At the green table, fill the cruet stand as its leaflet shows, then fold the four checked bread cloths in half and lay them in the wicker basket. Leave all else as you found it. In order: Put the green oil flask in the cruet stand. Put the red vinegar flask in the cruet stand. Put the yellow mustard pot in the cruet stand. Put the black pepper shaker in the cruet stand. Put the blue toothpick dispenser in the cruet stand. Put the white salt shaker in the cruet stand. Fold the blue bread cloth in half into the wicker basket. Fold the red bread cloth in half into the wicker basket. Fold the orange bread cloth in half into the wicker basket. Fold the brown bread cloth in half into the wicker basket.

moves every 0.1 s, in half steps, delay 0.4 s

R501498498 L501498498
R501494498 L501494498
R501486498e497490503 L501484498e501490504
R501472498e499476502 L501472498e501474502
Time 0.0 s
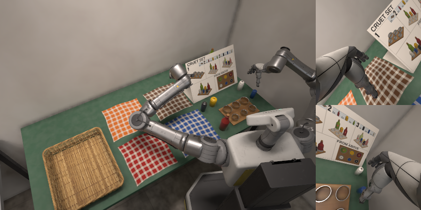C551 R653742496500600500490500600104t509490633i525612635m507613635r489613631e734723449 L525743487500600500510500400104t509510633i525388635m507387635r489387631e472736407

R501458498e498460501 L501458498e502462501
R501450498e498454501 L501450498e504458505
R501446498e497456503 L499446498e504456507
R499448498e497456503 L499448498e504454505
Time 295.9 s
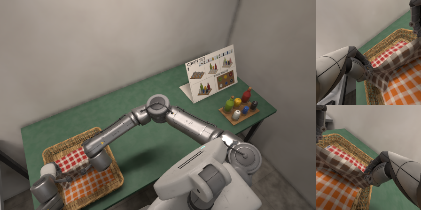C551 R416756366493599512451486586000t518546633i525562636m507561635r489556631e500679385 L372756341493599512549514414000t518454632i525440635m507441635r489446632e382677231

Rt501511496 Lt501487495
Rt501511496 Lt501487495
Rt501511496 Lt501488495
Rt501511496 Lt501488495
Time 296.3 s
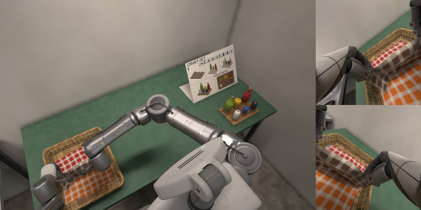C551 R416756367493599512451486586000t518546633i525562636m507561635r489556631e500679385 L372756341493599512549513414000t518454632i525440635m507441635r489446632e382677231

Rt501511496 Lt501487495
Rt501511496 L501496502501502502500t501487495
Rt501511496 L500492506501504502500t501488495
Rt501511496 L497490511500506500500t501488495
Rt501511496 L496486516500510500500t501488495
Rt501511496 L493484521502512501500t501487495
Rt501511496 L491484521501514502500t501487495
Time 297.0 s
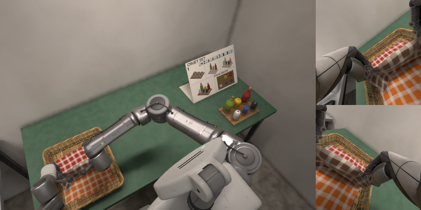C551 R416756367493599512451486586000t518546633i525562636m507561635r489556631e500679385 L372756342493599512548514414000t518454632i525440635m507441635r489446632e381676231

Rt501511496 L494488523500514500500t501488495
Rt501511496 L494490523500514500500t501488495
Rt501511496 L494494523500514500500t501488495
Rt501511496 L494496524500514500500t501488495
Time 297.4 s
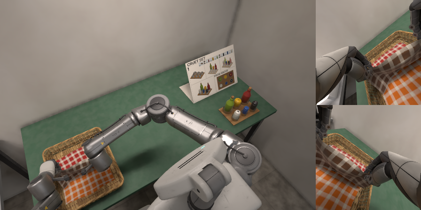C551 R416756367493599512451486586000t518546633i525562636m507561635r489556631e500679385 L370754345494599513542514410000t518454632i525440635m507441635r489446632e381676233

Rt501511496 L496496524500514500500t501488496
Rt501511496 L496498524501514502500t501488496
Rt501511496 L496498524501514502500t501488495
Rt501511496 L498500521500514500500t501488495
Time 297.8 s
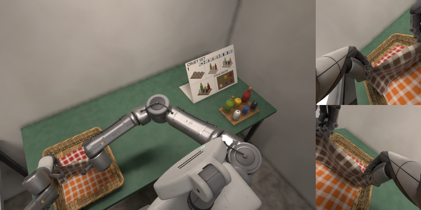C551 R416756367493599512451486586000t518546633i525562636m507561635r489556631e500679385 L368753351495599513532514406000t518454632i525440635m507441635r489446632e380675237

Rt501511496 L497502518502512499500t501488495
Rt501511496 L498506515502508499500t501488495
Rt501511496 L500512508t501488495
Rt501511496 L503512503t501488495
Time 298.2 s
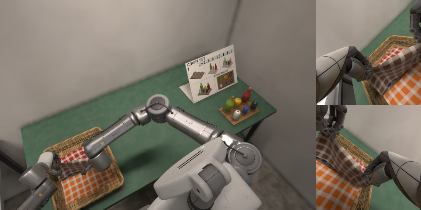C551 R416756367493599512451486586000t518546633i525562636m507561635r489556631e500679385 L367753356496599514522514403000t518454633i525440636m507441635r489446632e378675242

Rt501511496 L502508499t501488495
Rt501511496 Lt501488495
Rt501511496 Lt501488495
Rt501511496 Lt501488495
